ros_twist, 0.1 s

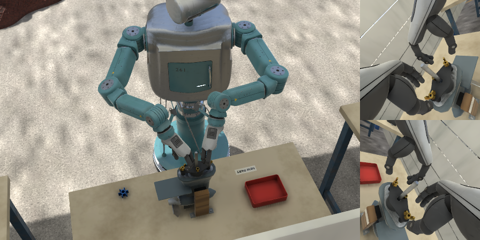R 643 -53 353, 0 0 -100, 72 69 0, 45, tips 15 17 125, 24 77 126, 6 77 125. L 620 48 353, 0 0 -100, -96 27 0, 45, tips 15 -17 124, 24 -77 126, 7 -77 125. Base. Camera 1617 -44 1711, -66 -1 -75, 3 100 -4

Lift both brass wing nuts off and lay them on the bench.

right_twist: {linear: {x: 0.001, y: -0.001, z: -0.069}, angular: {x: 0.00, y: 0.00, z: 0.05}}
right_gripper: {position: 0.034}
right_thumb: {thumb_x: 0.000, thumb_y: 0.000, thumb_z: 0.000}
right_index: {index_x: 0.000, index_y: 0.000, index_z: 0.000}
right_middle: {middle_x: 0.000, middle_y: 0.000, middle_z: 0.000}
left_twist: {linear: {x: -0.002, y: 0.003, z: -0.071}, angular: {x: 0.00, y: 0.00, z: 0.00}}
left_gripper: {position: 0.034}
left_thumb: {thumb_x: 0.000, thumb_y: 0.000, thumb_z: 0.000}
left_index: {index_x: 0.000, index_y: 0.000, index_z: 0.000}
left_middle: {middle_x: 0.000, middle_y: 0.000, middle_z: 0.000}
cmd_vel: {linear: {x: 0.000, y: 0.000}, angular: {z: 0.00}}
